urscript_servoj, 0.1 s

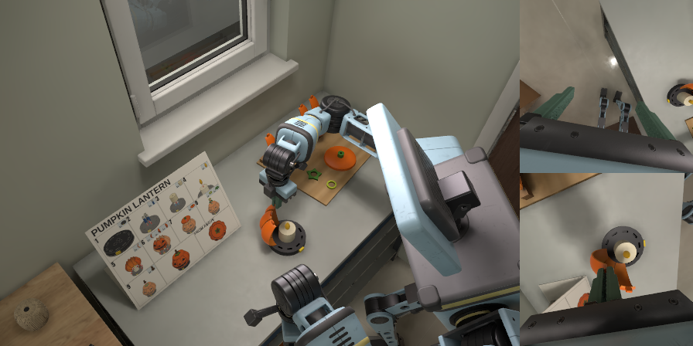R joints 117 55 -76 111 -89 101 14, 485 -277 154, 0 0 -100, -66 75 0, 4. L joints 151 37 -95 97 -65 100 -119, 494 179 307, 0 0 -100, 0 -100 0, 110. Torso joints 342. Base. Camera 574 527 1262, -3 -64 -77, -100 5 -1
servoj([2.0461, 0.9654, -1.3261, 1.9388, -1.5493, 1.7543, 0.2433]) # right
rq_move(247) # right
servoj([2.6348, 0.6451, -1.6597, 1.6868, -1.1362, 1.7414, -2.0802]) # left
rq_move(0) # left
set_torso([0.342])
set_base([0.000, 0.000, 0.0000])

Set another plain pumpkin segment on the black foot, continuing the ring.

servoj([2.0287, 0.9681, -1.3320, 1.9428, -1.5651, 1.7387, 0.2421]) # right
rq_move(205) # right
set_base([0.000, 0.000, 0.0003])
